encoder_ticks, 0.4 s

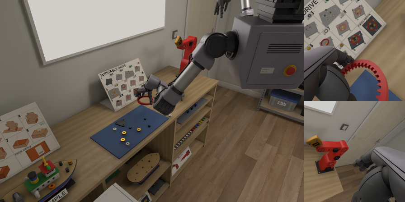R joints 78 -23 73 161 115 -173, 622 38 645, 0 0 -100, 100 0 0, 96, tips 15 -12 123, 26 105 124, 5 106 125, -16 106 122, -40 102 103. L joints -13 36 96 8 -53 47, 413 522 111, 1 1 -100, -84 -54 -1, 96, tips 14 20 119, 27 -113 122, 5 -113 123, -16 -108 120, -39 -99 105. Torso joints 762. Base. Camera -810 491 891, 84 -1 -54, -1 -100 0
2936,1783,2874,3877,3354,85,96,15,-12,123,26,105,124,5,106,125,-16,106,122,-40,102,103,1895,2455,3145,2138,1443,2587,96,14,20,119,27,-113,122,5,-113,123,-16,-108,120,-39,-99,105,762,0,0,2048

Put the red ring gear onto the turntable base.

2936,1783,2873,3878,3353,85,96,15,-12,123,26,105,124,5,106,125,-16,106,122,-40,102,103,2073,2300,3097,2139,1380,2315,96,14,9,123,26,-98,126,5,-104,125,-16,-107,120,-39,-99,105,762,0,0,2048
